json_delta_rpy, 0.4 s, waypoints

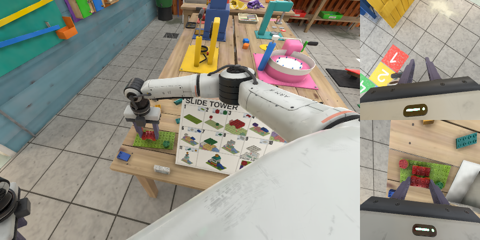R 532 -92 57, 0 0 -100, -57 -82 0, 63. L 373 355 89, -2 39 -92, 100 4 0, 37. Base. Head -29 50. Camera 137 -37 613, 56 -31 -77, -48 -88 0

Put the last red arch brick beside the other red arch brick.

{"right": {"position": {"x": -0.7, "y": 0.4, "z": -3.6}, "rotation": {"roll": 0.0, "pitch": 0.0, "yaw": 0.5}, "grip": 0.41}, "left": {"rotation": {"roll": 0.1, "pitch": 0.0, "yaw": 0.0}}, "base": {"forward": -0.1, "left": 0.0, "turn_left": 0.0}}
